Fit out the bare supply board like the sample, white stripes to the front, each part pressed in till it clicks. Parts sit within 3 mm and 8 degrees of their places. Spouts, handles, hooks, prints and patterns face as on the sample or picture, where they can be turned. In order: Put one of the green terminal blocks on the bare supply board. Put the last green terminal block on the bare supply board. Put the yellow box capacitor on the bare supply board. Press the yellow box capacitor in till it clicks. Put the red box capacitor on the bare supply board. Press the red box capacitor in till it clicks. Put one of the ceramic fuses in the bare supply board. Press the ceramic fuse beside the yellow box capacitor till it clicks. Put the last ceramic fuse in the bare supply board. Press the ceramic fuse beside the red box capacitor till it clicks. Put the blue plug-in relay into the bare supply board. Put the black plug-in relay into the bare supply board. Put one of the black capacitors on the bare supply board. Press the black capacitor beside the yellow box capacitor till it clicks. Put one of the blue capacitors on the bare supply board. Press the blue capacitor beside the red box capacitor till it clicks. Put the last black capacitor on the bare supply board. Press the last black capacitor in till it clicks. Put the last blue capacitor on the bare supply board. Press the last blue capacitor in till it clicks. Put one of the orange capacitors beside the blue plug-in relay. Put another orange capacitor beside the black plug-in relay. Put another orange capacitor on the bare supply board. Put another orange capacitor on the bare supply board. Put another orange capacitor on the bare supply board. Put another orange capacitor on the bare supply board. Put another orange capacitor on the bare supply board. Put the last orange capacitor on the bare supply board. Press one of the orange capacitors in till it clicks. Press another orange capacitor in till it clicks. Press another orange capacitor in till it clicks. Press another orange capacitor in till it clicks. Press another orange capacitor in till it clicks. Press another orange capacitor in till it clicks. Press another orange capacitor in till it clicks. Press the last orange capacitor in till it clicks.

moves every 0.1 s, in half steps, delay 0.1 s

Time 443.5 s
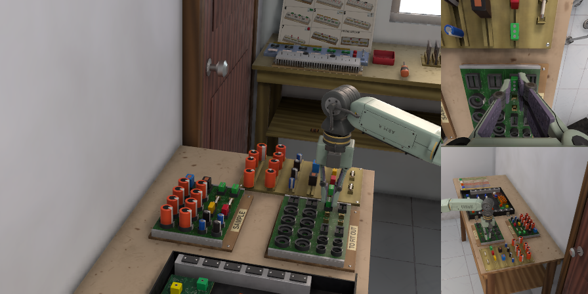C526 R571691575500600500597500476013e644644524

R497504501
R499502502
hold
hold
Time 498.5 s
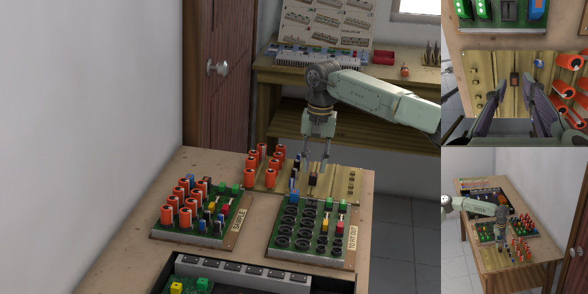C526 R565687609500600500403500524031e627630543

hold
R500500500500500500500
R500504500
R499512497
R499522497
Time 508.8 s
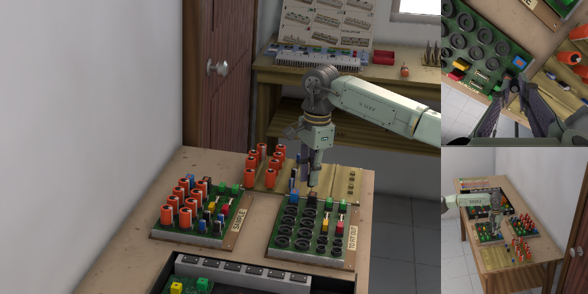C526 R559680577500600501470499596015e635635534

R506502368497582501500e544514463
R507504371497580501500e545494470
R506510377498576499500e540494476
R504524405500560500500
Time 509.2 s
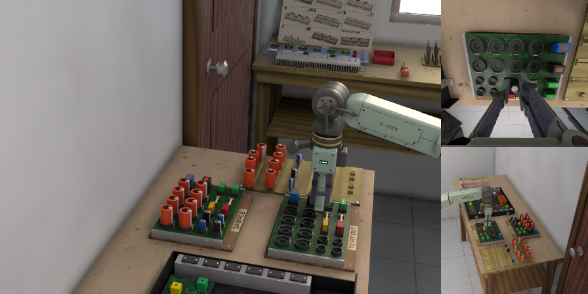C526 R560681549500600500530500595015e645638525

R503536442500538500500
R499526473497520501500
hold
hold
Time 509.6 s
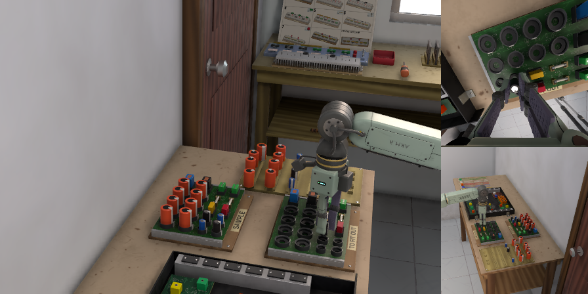C526 R561687537500600500553500585015e649640522

hold
R500506500
R502514501500498500500
R500520500
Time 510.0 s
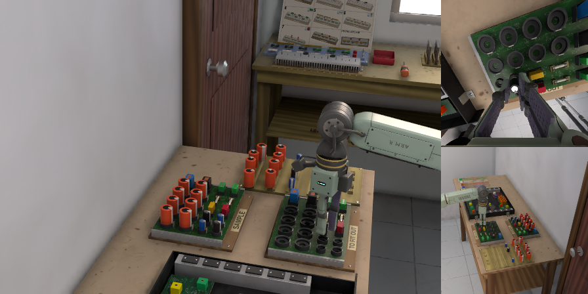C526 R561687537500600499552501585015e649641522

R500522500
R499526502
R500534500
R500524500
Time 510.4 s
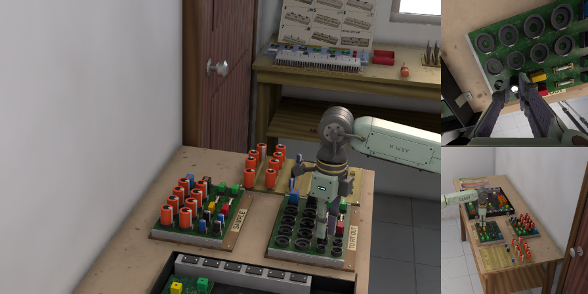C526 R561690537499600499552502586015e649642522

R500516500
hold
R501514503
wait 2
R499514502501500498510
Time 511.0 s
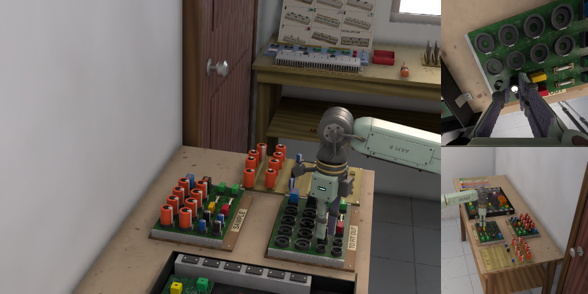C526 R561690537499600499552501586015e649642521

R499514502501500498508
hold
R502500501
R502492501
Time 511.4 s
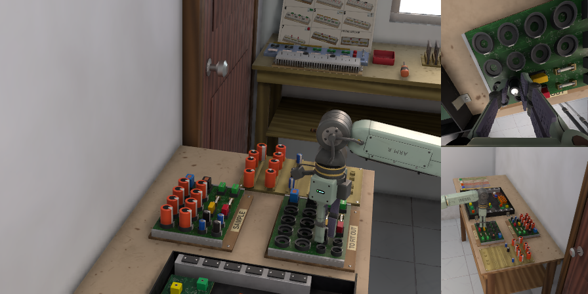C526 R561692537500600499552501586023e649643522

R500478500
R500468500
R500468500
R500476500
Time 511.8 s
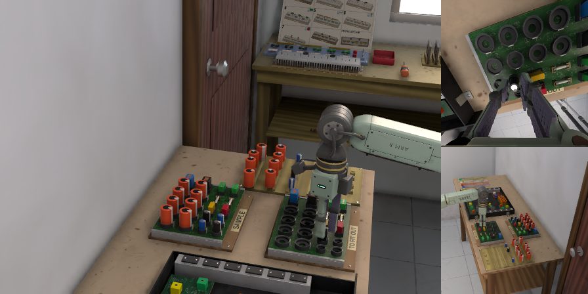C526 R561688538500600499552501586024e649641522

hold
hold
hold
R498500499500500500476
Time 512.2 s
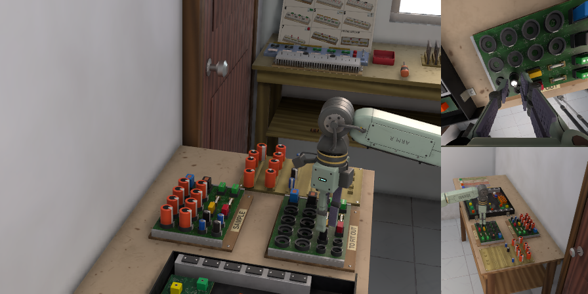C526 R561685538500600499552501586024e649639522

hold
R500500500
hold
hold
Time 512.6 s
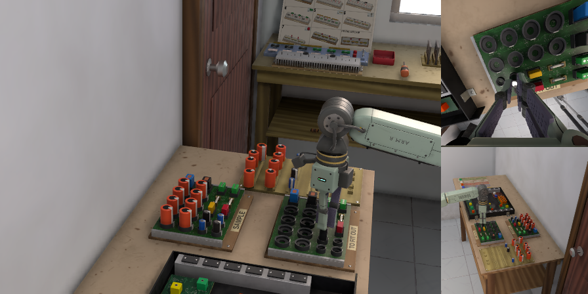C526 R561685538500600499552501586004e648639523

hold
R500510500
R501524498
R501534498
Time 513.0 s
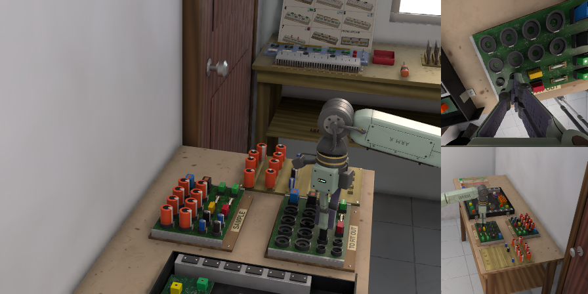C526 R561685538500600499552501586000e649640522

R501546498
R501552498
hold
R498506499500500500500
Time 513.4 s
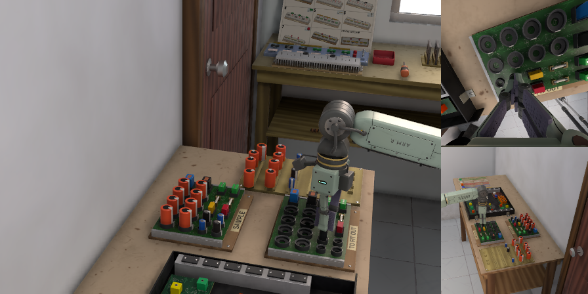C526 R561686538499600499552502586000e649640522

hold
hold
hold
R498506499
hold
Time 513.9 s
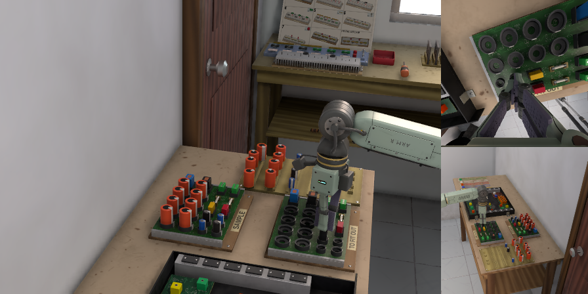C526 R561686538499600499552502586000e649640522

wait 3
R501494498
R501484498
R501484498
hold
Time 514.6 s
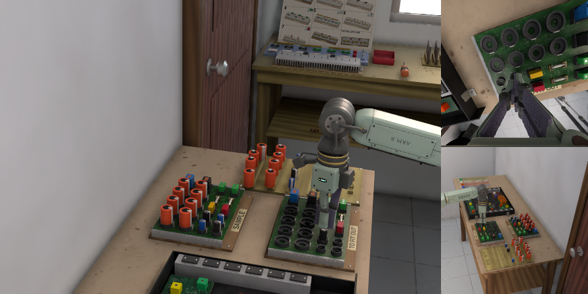C526 R561684537499600499552502586000e649639522

hold
hold
R501488507500500500525
R501478518500502500500
R499484550500506500500
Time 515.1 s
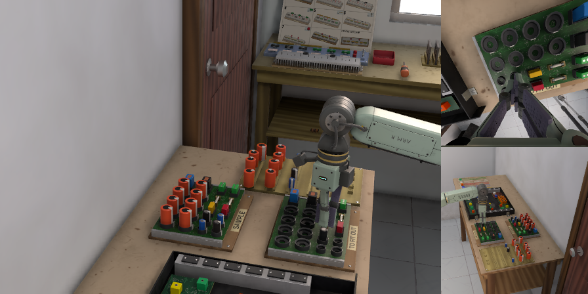C526 R561683538499600499552501586000e649638522

R499496583500508500500
R498500609500510500500
R498500624501512498500
R498500629501514498500
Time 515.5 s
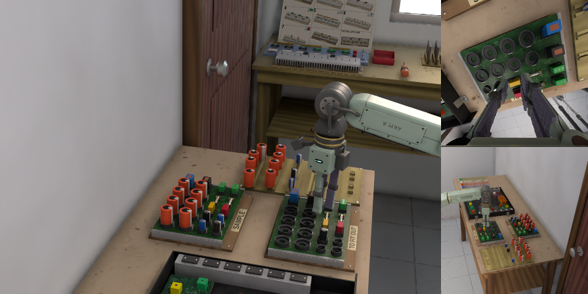C526 R561681554499600499557502582025e645636525

R499500632500514500500
R499500632502514501500
R500500634503514499500
R498500629503512499500
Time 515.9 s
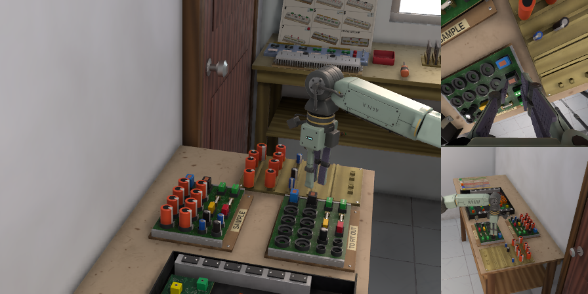C526 R560681583499600499565502576025e635635534

R498500629500512500500
R499500632500514500500
R499502632503514499500
R498510624503512499500
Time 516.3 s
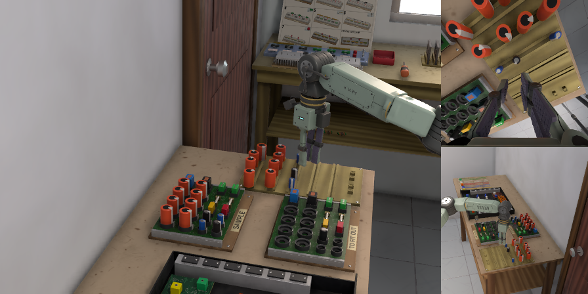C526 R560681612499600499572501569025e622633548

R498520618502512501500
R499530592500510500500
R498532561502506501500
R498522528502502501500
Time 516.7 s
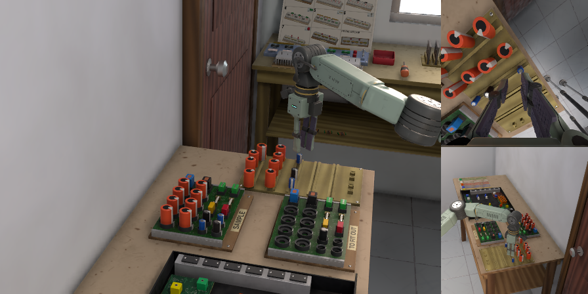C526 R560685636500600499578500563025e613634564

hold
hold
hold
hold
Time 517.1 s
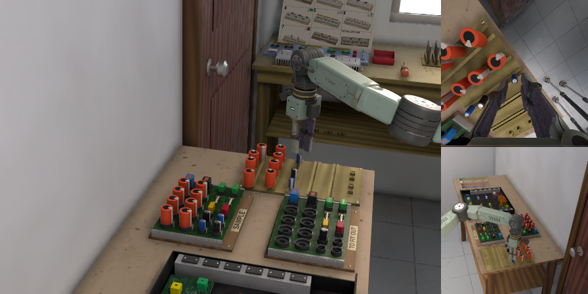C526 R560688640500600500579500562025e611636566

R500506500
R500516500
R500526500
R500530500e495524496
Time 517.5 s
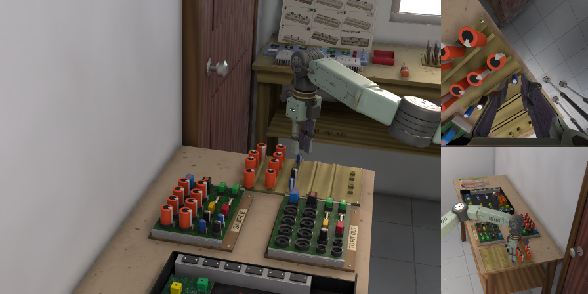C526 R560689640500600500579500562025e611637566

R500526500e498518495
R500520500e499510497
hold
hold
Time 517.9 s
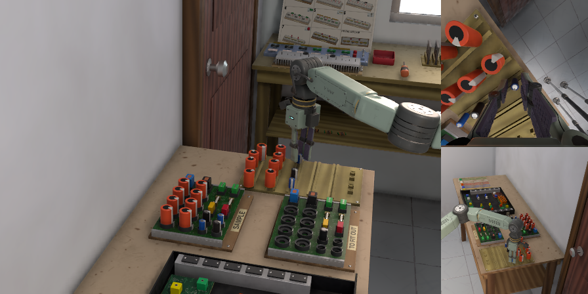C526 R560695640500600500578500562025e611640565

R500500500
hold
R500500500500502500475
hold
R500500500500500500500
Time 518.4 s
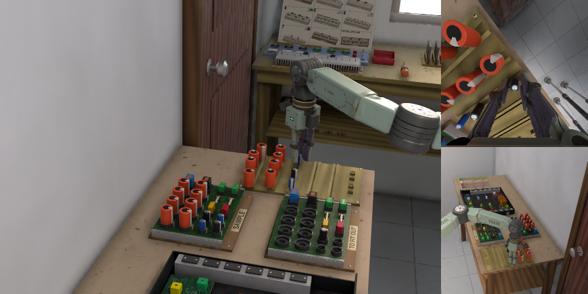C526 R560695640500600500579500561020e611640565

hold
hold
hold
hold
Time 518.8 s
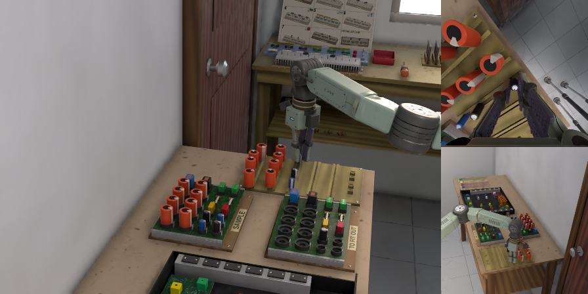C526 R560695640500600500579500561012e611640565

hold
R501496498
R501478489500498500500
R502456472500494500500
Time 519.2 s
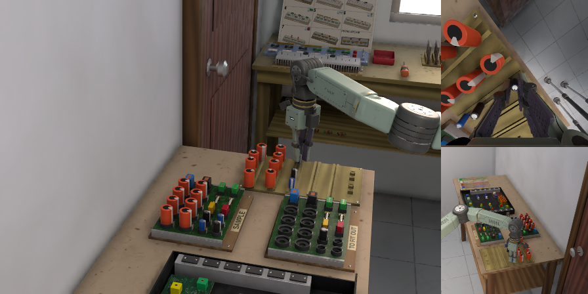C526 R560694639500600500579500562012e611640565

R507440437500486500500
R510436403500478500500
R511458382500474500500
R510484373501472498500
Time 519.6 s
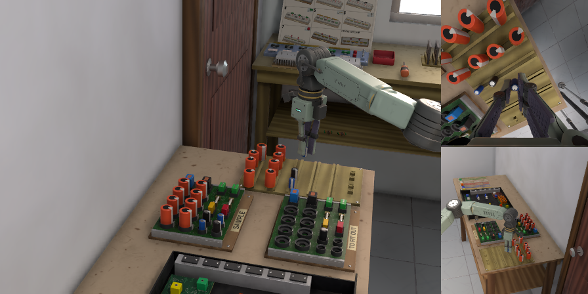C526 R561682624499600500571501571012e617634556

R511498371499472497500
R512500369498472499500
R512500369498472499500
R510500368500472500500
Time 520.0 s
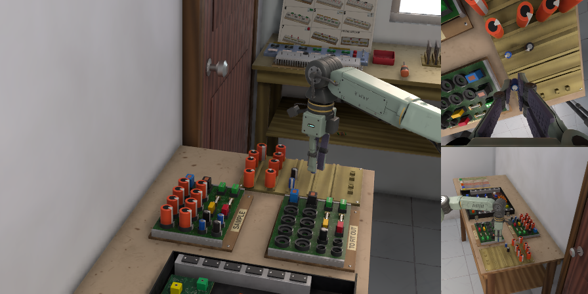C526 R564681595499600500554500584012e630633539

R511500371500472500500
R511500371498472499500e557512454
R511500371498472499500e553510461
R511502371500472500500
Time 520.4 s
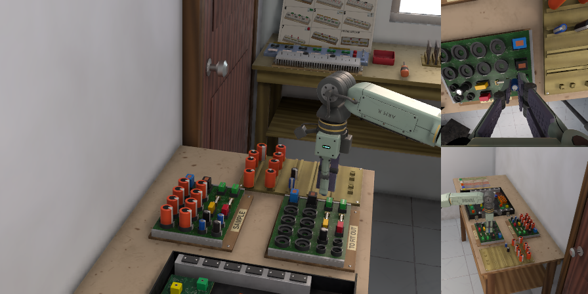C526 R566681567500600500535500594012e644635527

R510502373498472499500
R511504377498472499500
R509516409498480499500
R507526442500488500500
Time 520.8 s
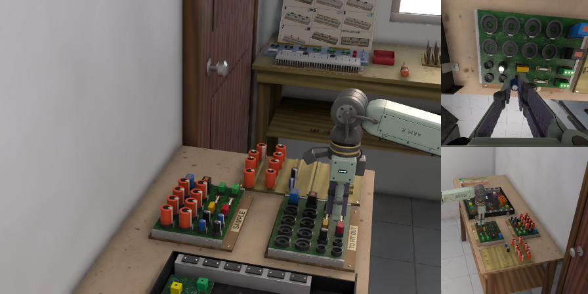C526 R569682540500600500515500599012e654636520

R501520474
R499508493497498501500
hold
R499500502500500500500
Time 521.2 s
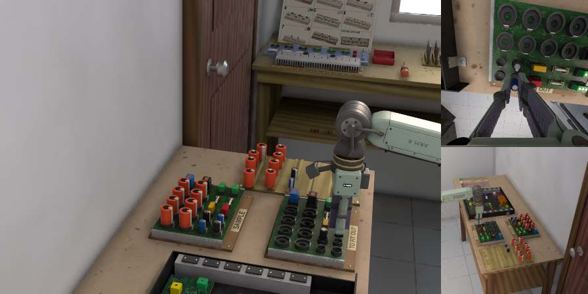C526 R569685535500600499511501599012e657638519

hold
R500502500
R502512501500504500500
R502526501500508500500
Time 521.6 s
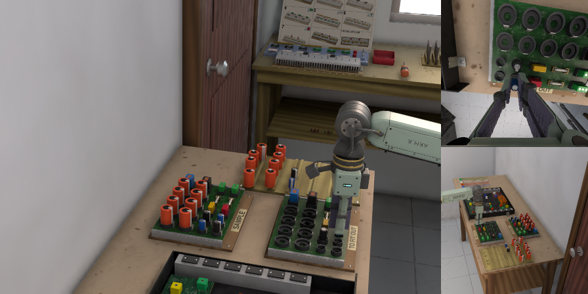C526 R569686535500600500512500599012e657638519

R502528501
R502526501
R500526500
R500534500
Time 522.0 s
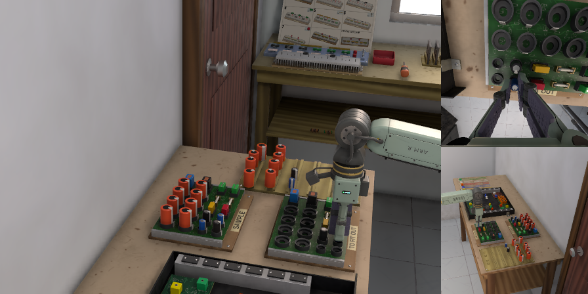C526 R569690535499600500515501599012e657640518

R500526500
R500518500
R500516500
hold
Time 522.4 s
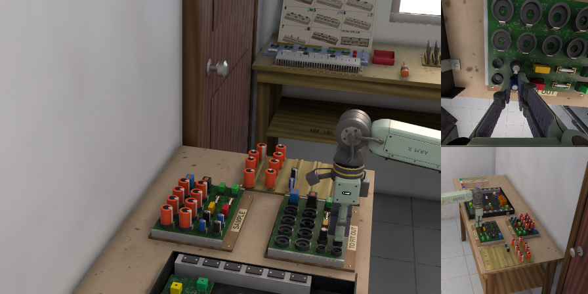C526 R569690535499600500515500599012e658640518

hold
R500516500501500498510
R500516500501500498508
hold
hold
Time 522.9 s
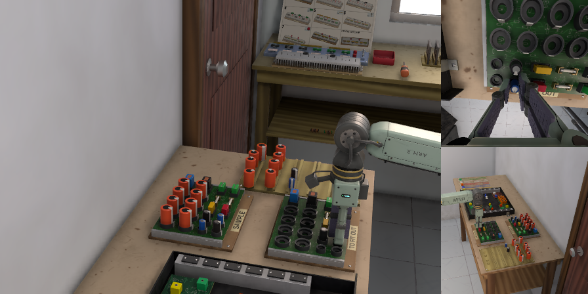C526 R569692535500600500515500599018e657641518

R498496499
R498482499
R500470500
R500466500
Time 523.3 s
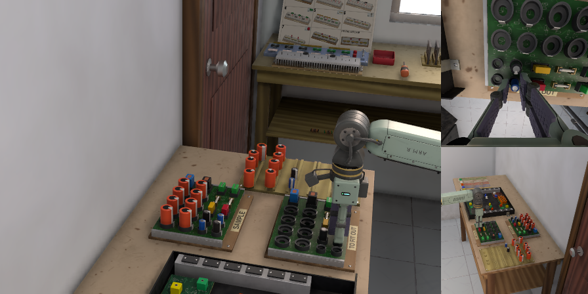C526 R569689535500600500515500599020e657640518

R500476500
hold
hold
hold
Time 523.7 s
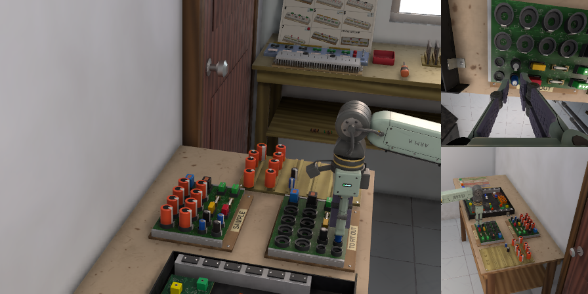C526 R569685535500600500515500599020e657638518

R500500500500500500480
hold
hold
hold
hold
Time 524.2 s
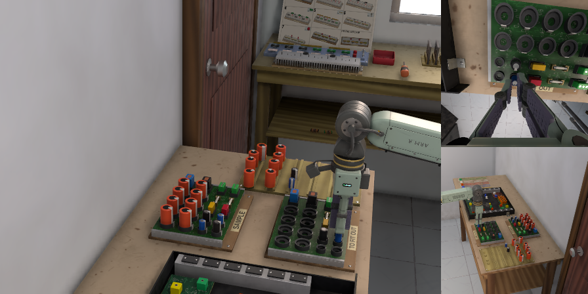C526 R569685535500600500515500599005e657638518

hold
R500510500
R498526499
R498536499
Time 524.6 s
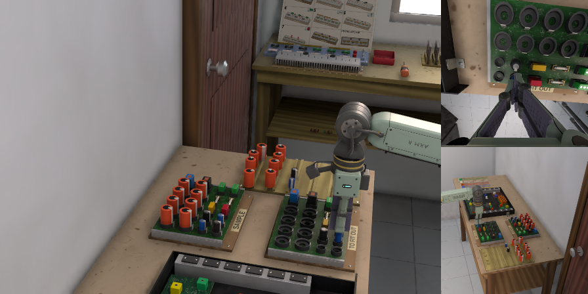C526 R569686535500600500515500599000e657638518

R498546499
R498552499
hold
R500552500
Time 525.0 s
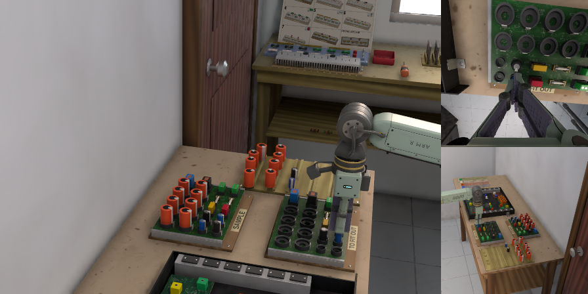C526 R569686535499600500515501599000e657639518

R500552500
R498536499
R498518499
R498510499
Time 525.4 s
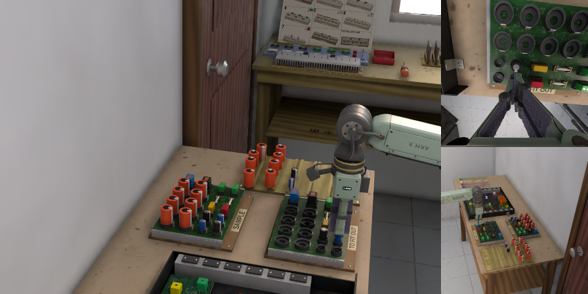C526 R569687535499600500515501599000e657639518

R500508500
hold
hold
R500494500
R500482500
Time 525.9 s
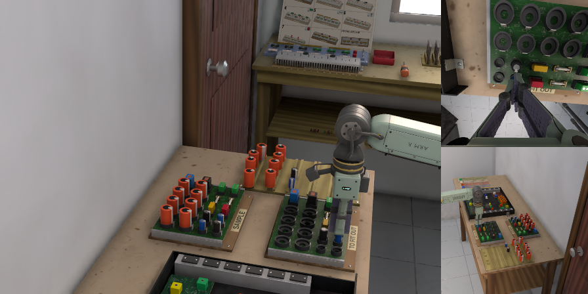C526 R569687535500600500515500599000e657639518

R500482500
hold
hold
hold
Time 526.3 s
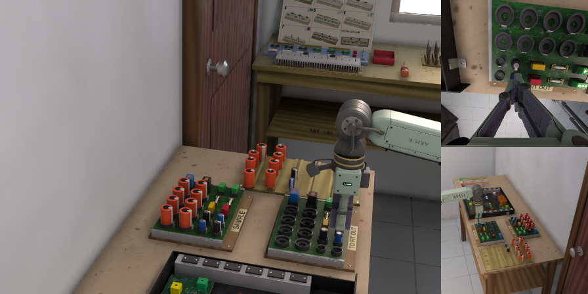C526 R569685535500600500515500599000e657637519

R498484510500500500528
R494472523500498500500
R488474554500492500500
R483486585500488500500
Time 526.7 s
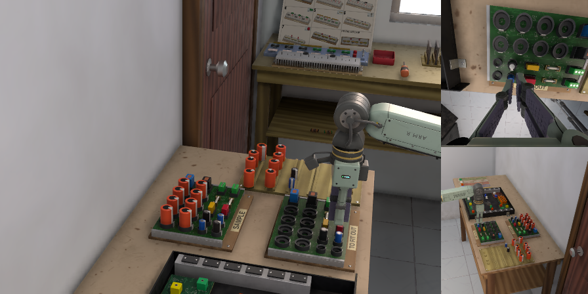C526 R568681539500600500514500599010e656636520

R480496605500486500500
R478500615500484500500
R479500618500484500500
R477500617500484500500e441496541
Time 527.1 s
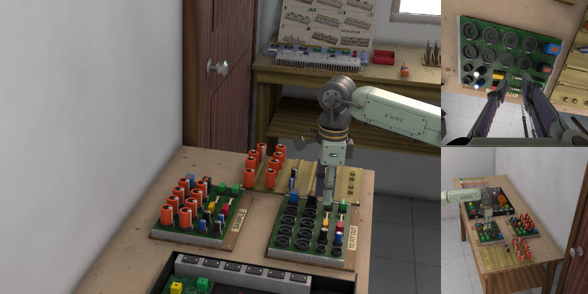C526 R564680562500600500502500600028e647632525

R477500617500484500500
R477500622502484501500
R478502620502484501500
R477508617500484500500
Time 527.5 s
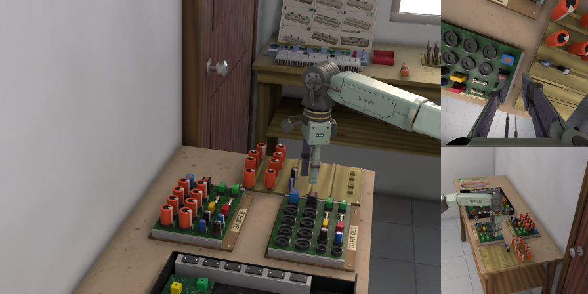C526 R559680588500600500490500600028e634631536

R477516611500484500500
R479522607502486501500
R484520577502490501500
R490514550502492501500
